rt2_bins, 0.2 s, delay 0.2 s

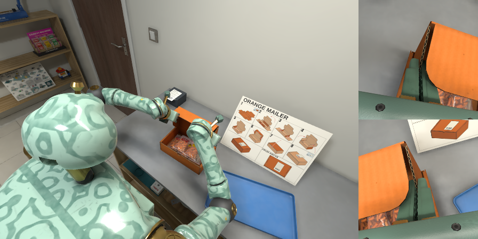R 572 -109 1017, 64 -5 -77, -9 -100 -1, 2. L 574 118 1015, 65 5 -76, 9 -100 1, 2. Base. Camera 51 -277 1657, 58 40 -71, 59 -81 2

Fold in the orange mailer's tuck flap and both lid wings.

0 112 127 111 128 84 126 255 112 128 111 128 83 128 254 128 128 128
